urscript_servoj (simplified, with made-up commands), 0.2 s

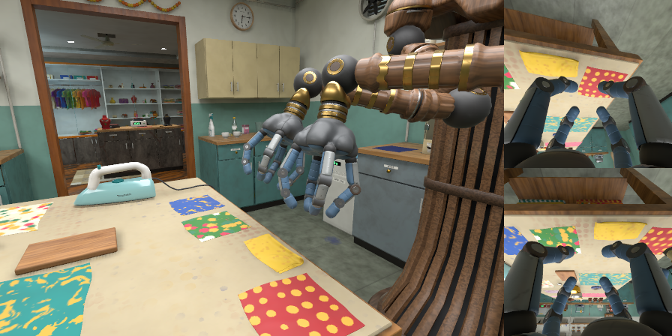R joints -63 58 85 108 -41 -79 -84, 772 -147 1023, 50 0 -86, 61 71 36, 77, tips 0 -48 179, 49 0 179, 0 48 179, -48 0 179. L joints 25 70 -89 93 47 -90 33, 781 56 1008, 35 13 -93, -79 57 -22, 59, tips 0 39 179, 40 0 179, 0 -39 179, -39 0 179. Torso joints 453. Camera 1134 461 1211, -46 -86 -23, -88 47 -2
right: servoj([-1.1071, 1.0129, 1.4900, 1.8810, -0.7126, -1.3864, -1.4696])
right: rq_move(155)
right: set_thumb([0.000, -0.048, 0.179])
right: set_index([0.049, 0.000, 0.179])
right: set_middle([0.000, 0.048, 0.179])
right: set_ring([-0.048, 0.000, 0.179])
left: servoj([0.4422, 1.2175, -1.5579, 1.6160, 0.8287, -1.5746, 0.5745])
left: rq_move(178)
left: set_thumb([0.000, 0.039, 0.179])
left: set_index([0.040, 0.000, 0.179])
left: set_middle([0.000, -0.039, 0.179])
left: set_ring([-0.039, 0.000, 0.179])
set_torso([0.453])

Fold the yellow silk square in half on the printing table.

halt
